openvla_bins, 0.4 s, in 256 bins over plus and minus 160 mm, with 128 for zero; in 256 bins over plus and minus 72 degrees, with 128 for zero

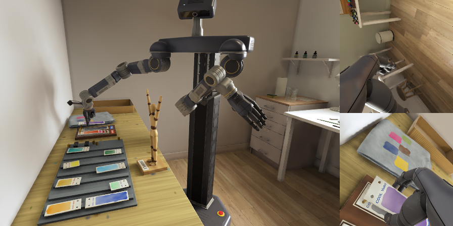R -575 66 1439, -2 95 30, -32 -29 90, 51, tips 14 13 125, 24 79 125, 6 80 125, -10 41 62, -21 40 55. L 333 28 863, 62 52 59, -31 -53 79, 96, tips 15 12 123, 21 -106 124, 4 -106 125, -13 -107 122, -28 -104 102. Base. Camera 533, 1 -96 -27

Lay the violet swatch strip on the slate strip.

128 129 129 129 128 127 96 129 128 127 128 128 128 128 128 128 128 128 128 128 128 128 128 128 128 128 128 128 255 128 128 128 128 128 128 128 128 128 128 128 128 128 128 128 128 128 128
